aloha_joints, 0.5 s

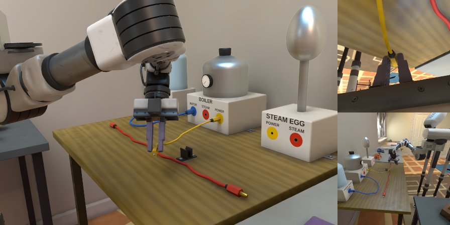R joints 57 109 -92 132 -70 105 12, 533 -35 86, -25 -43 -87, 88 -47 -1, 15. Torso joints 637. Base. Camera 301 -708 345, 36 90 -24, 92 -38 -5
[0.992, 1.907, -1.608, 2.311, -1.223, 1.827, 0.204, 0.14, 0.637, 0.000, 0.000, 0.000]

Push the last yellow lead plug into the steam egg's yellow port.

[0.962, 1.947, -1.499, 2.225, -1.331, 1.914, -0.232, 0.00, 0.637, 0.000, 0.000, 0.000]
